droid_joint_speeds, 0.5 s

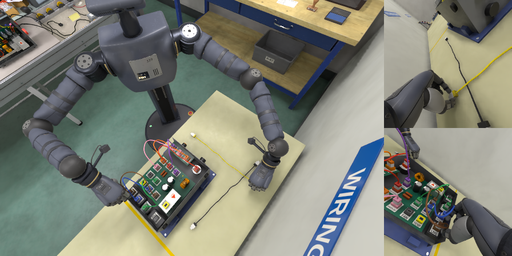R joints 72 56 -64 100 77 -60 10, 595 -218 148, 6 9 -99, 84 54 10, 10, tips 15 29 124, 15 64 125, 7 44 69, -10 41 62, -21 40 56. L joints 72 39 -75 49 107 -52 -67, 712 306 12, 21 6 -98, -50 86 -5, 6, tips 15 -32 125, 16 -61 126, 6 -44 74, -10 -40 66, -22 -39 59. Torso joints 649. Base. Camera 762 62 862, -44 6 -90, 30 95 -8

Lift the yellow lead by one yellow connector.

[0.25, -0.06, 0.12, -0.16, 0.18, -0.31, -0.10, 0.88, 0.000, 0.004, -0.002, 0.001, -0.002, 0.000, -0.001, 0.001, 0.005, 0.000, 0.000, 0.006, 0.000, 0.000, 0.003, -0.02, -0.02, 0.00, -0.04, 0.02, 0.01, -0.04, 1.00, 0.003, -0.016, -0.008, 0.005, 0.027, -0.009, 0.002, 0.000, -0.005, 0.000, 0.000, -0.005, 0.001, -0.002, -0.004, 0.000, 0.000, 0.000, 0.000]
